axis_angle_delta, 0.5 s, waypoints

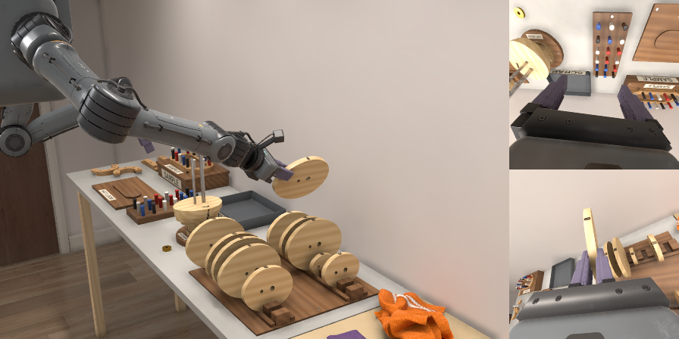R 585 -311 305, 78 39 -50, 16 -88 -44, 13. L 336 300 260, 34 0 -94, 0 100 0, 94. Base. Camera 7 -1783 818, 30 90 -30, 94 -33 -4

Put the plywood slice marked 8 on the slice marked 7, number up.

right position: -9.8 17.5 2.2; rotation: 0.98 0.19 0.01 34.9; gripper: 0.0
left position: 0.0 0.0 0.0
base: 0.0 0.0 0.0
